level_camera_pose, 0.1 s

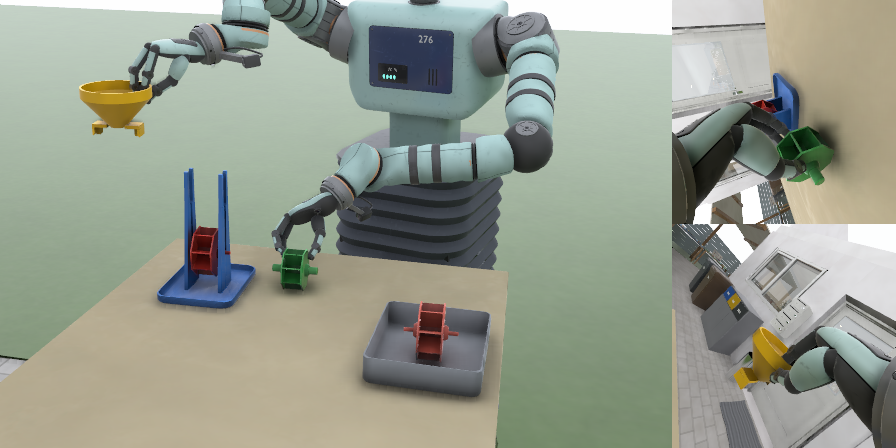R -282 225 1280, -46 83 -32, -69 -56 -46, 0, tips 13 33 103, 18 41 105, 4 44 105. L -54 511 1382, -13 67 -73, 98 0 -17, 33, tips 13 -16 104, 18 -61 106, 3 -61 106. Base. Camera 1366, 1 31 95, 100 -3 0
R429556570454583468431444454000t500500500i500500500m500500500 L487628596487567427598500483033t500500500i500500500m500500500 B500500500

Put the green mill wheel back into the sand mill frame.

Rt511547456i496469478m501486492 L487628596487567427599500483016t502473492i499517495m501509497
